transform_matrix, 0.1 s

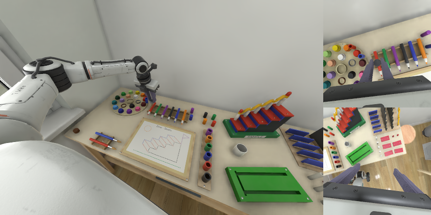R 329 -419 1107, 17 -4 -98, -26 -97 0, 128. L 590 353 840, 29 0 -96, 0 -100 0, 26. Base. Head 29 43. Camera 143 40 1277, 64 35 -68, 48 -88 0
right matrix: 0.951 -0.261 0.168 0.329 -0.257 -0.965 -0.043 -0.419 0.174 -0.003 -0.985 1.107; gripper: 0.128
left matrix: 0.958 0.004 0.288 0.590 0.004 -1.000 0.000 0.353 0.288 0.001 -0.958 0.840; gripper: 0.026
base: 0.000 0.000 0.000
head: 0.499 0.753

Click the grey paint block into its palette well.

right matrix: 0.951 -0.261 0.168 0.328 -0.257 -0.965 -0.044 -0.419 0.173 -0.002 -0.985 1.107
left matrix: 0.957 0.006 0.290 0.594 0.005 -1.000 0.004 0.408 0.290 -0.003 -0.957 0.839; gripper: 0.000
base: 0.000 0.000 -0.001
head: 0.497 0.754
